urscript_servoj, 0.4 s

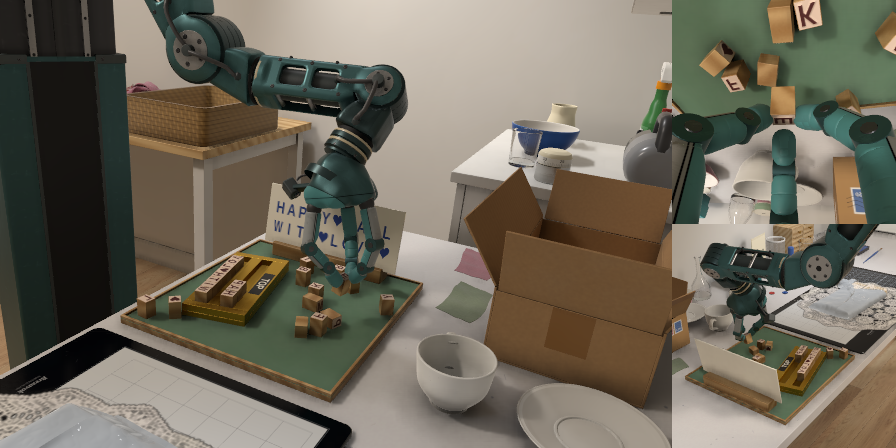R joints -24 24 65 -35 -109 -37, 511 94 79, 29 -8 -95, 47 88 7, 13, tips 0 -18 152, 15 9 152, -8 5 149. Torso joints 753. Base. Camera 923 -443 399, -60 72 -35, 75 65 8
servoj([-0.4180, 0.4226, 1.1398, -0.6146, -1.8944, -0.6478])
rq_move(233)
set_thumb([0.000, -0.018, 0.152])
set_index([0.015, 0.009, 0.152])
set_middle([-0.008, 0.005, 0.149])
set_torso([0.753])
set_base([0.000, 0.000, 0.0000])

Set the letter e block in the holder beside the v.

servoj([-0.4256, 0.2029, 1.5051, -0.6635, -1.7942, -1.3747])
rq_move(255)
set_thumb([0.000, -0.011, 0.149])
set_index([0.007, 0.004, 0.148])
set_middle([-0.008, 0.004, 0.148])
set_base([0.000, 0.000, 0.0001])
